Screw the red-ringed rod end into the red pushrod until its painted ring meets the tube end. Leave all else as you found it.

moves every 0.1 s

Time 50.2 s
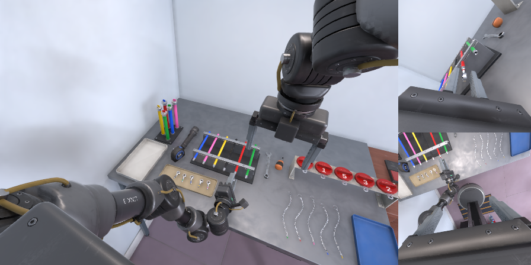C543 R543587321500600500588500453110e570487266 L538683374538509592529593479026e471629319

hold
L500500500498500496500
L500500499490498477500e498502497
L500500499481496456500
L500500500476494443500
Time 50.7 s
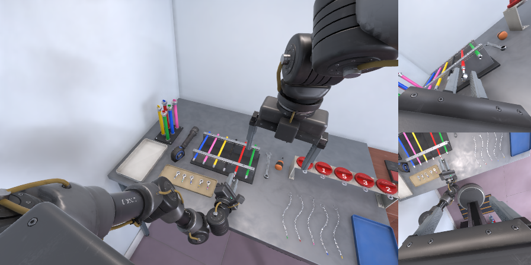C543 R543587321500600500588500453110e570487266 L538683374538509592555578470026e470630318

L500500500475494440500
L500499500475494440500
L500500499475494440500e493509491
L500500499475494440500
L500500499475494440500
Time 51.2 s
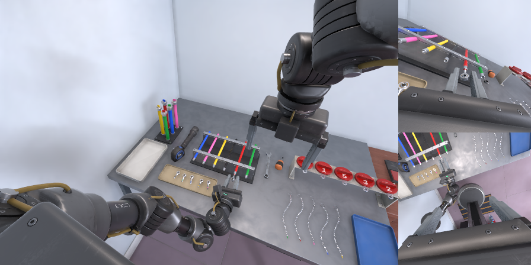C543 R543587321500600500588500453110e570487266 L538683374537509592589468467026e467635312

L500499500475495440500
L500500500475495440500
L500500500475494440500e496506489
L500500500476494444481
L500500500484497463500
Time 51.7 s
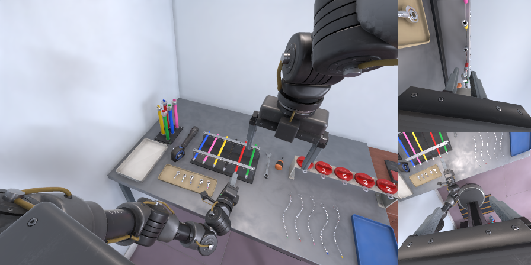C543 R543587321500600500588500453110e570487266 L538683374538509592519402502025e464639307

hold
L499500499499500497500
hold
hold
L499500500502500504497
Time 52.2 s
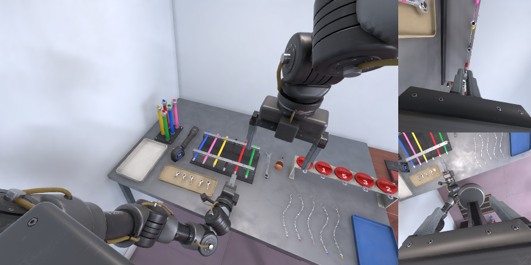C543 R543587321500600500588500453110e569487266 L538683374538509592512401504009e463640306

L499500500510502523504
L499500500519504545500
L499500500524505557500
L500500500525505560500e507490513
L500500500525506560500
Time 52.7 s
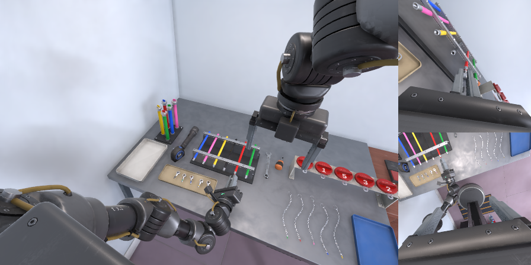C543 R543587321500600500588500453110e569487266 L538683374537509592578443474009e465637309

L500500500526506561500
L500500499526506560500
L500500499526506560500e508490512
L500500499526506561500
L500500499525506560500
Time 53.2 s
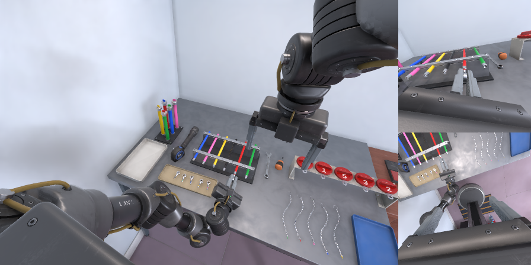C543 R543587321500600500588500453110e569487266 L538683374538509592584538462009e469633315

L500500499525506561500
L500500499523505556517
L500500499516504537500
L501499500507502516500
hold
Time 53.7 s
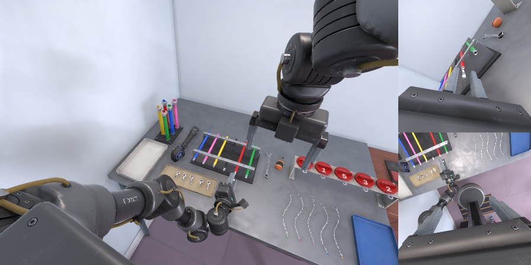C543 R543587321500600500588500453110e570487266 L538683374538509592529593479026e471629319

L500499500498499496500
L500500500490498477500
L500500500481496455500e494507492
L499500500476494443500
L499500499475494440500
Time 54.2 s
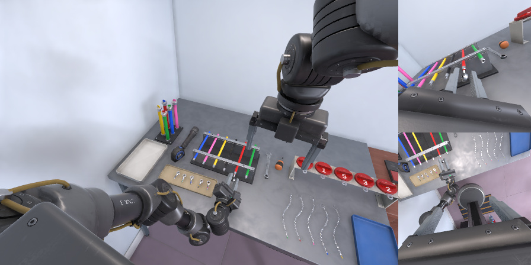C543 R543587321500600500588500453110e570487266 L538683374538509592576554464026e470632317

L500500499475494440500
L500500500475494439500e493509490
L500500500475494440500
L500500500475494440500
L500500499474494439500
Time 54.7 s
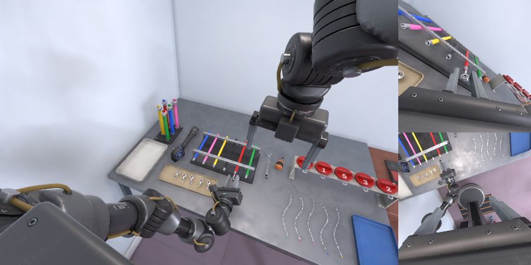C543 R543587321500600500588500453110e570487266 L538683374537509592581449472026e466636311

L500500499475495439500
L500500499475494439500e495506488
L500499500476495444481
L501499500484497463500
L500500500493498484500
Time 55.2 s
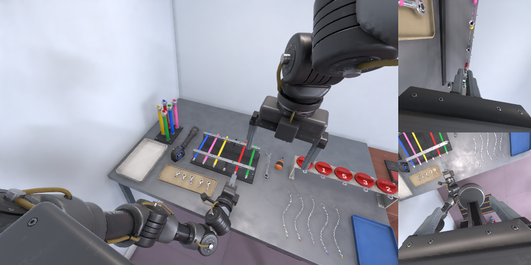C543 R543587321500600500588500453110e570487266 L538683374538509592515401503009e464640306

L499500500499499497500
hold
L500500500500500500497
L500500500500500500504
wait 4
L499501500510502523500
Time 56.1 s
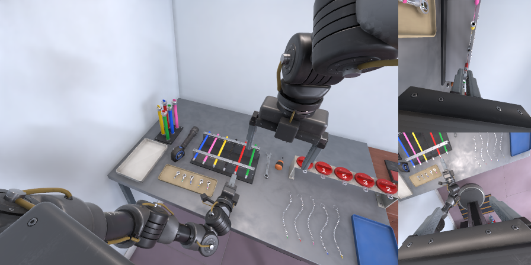C543 R543587321500600500588500453110e570487266 L538683374538509592512401504009e464640305

L499501500519505546500
L499501500525506559500
L499501500525506560500e505491514
L499500500526506561500
L499500500525505560500
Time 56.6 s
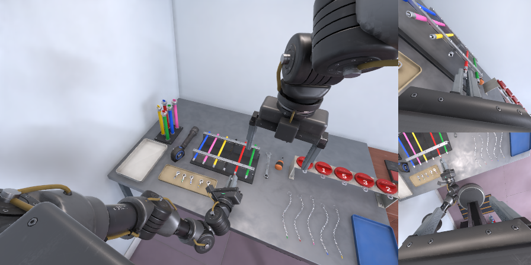C543 R543587321500600500588500453110e569487266 L538683374538509592583453470009e466636311

L500500500525505559500
L500500500526506561500e508490512
L500500500526506561500
L500500500525506560500
L500500500525506559500e509489512
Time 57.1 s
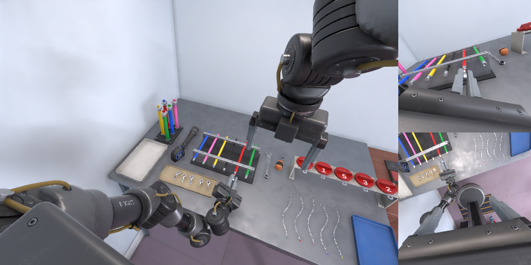C543 R543587321500600500588500453110e570487266 L538683374537509592574558465009e469632316

L500501500524506557517
L500500500516504538500
L500500500507501517500
L500499500501500503500
L500500499498500496500
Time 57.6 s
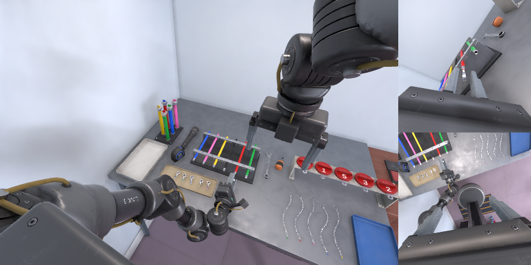C543 R543587321500600500588500453110e570487266 L538683374537509592529593479026e472629319

L501500500490498477500
L500500500481496456500
L500500500476494443500
L499499499475494440500e492510490
L500499499475494439500
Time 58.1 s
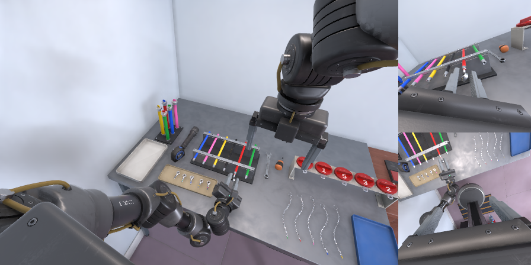C543 R543587321500600500588500453110e570487266 L538683374538509592576554464026e469633315

L500499500475494439500
L500501500475494440500
L500500500475494439500
L500500499475495440500e494507490
L500500499475495440500
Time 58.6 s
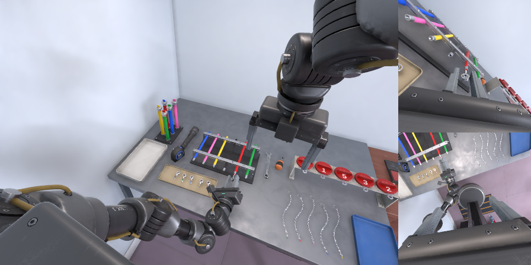C543 R543587321500600500588500453110e570487266 L538683374538509592575438475026e466637309

L499500500475494441500
L500500500476494444481
L500500500484497463500
L500499499493499484500
hold
